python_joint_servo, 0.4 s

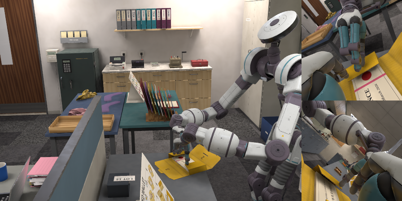R joints 38 28 -31 90 105 -55 -87, 661 -8 872, 25 61 -75, -4 78 63, 16, tips 22 32 153, 23 83 155, 8 54 93. L joints 49 29 -37 91 68 -70 -41, 694 72 856, 3 -6 -100, -29 95 -7, 79, tips 22 8 152, 22 -129 153, 9 -54 93. Torso joints 531. Base. Camera 1187 1667 1714, -19 -94 -28, -98 20 -3
right.servo_j([0.657, 0.490, -0.547, 1.562, 1.839, -0.966, -1.520])
right.gripper.move(0.016)
right.move_thumb(0.022, 0.032, 0.153)
right.move_index(0.023, 0.083, 0.155)
right.move_middle(0.008, 0.054, 0.093)
left.servo_j([0.850, 0.505, -0.652, 1.590, 1.187, -1.224, -0.723])
left.gripper.move(0.079)
left.move_thumb(0.022, 0.008, 0.152)
left.move_index(0.022, -0.129, 0.153)
left.move_middle(0.009, -0.054, 0.093)
torso.move(0.531)
base.move(0.000, 0.000, 0.000)

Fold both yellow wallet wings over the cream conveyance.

right.move_thumb(0.021, 0.033, 0.153)
right.move_index(0.022, 0.083, 0.155)
left.servo_j([0.850, 0.505, -0.651, 1.590, 1.188, -1.223, -0.724])
left.gripper.move(0.080)
left.move_middle(0.009, -0.055, 0.092)
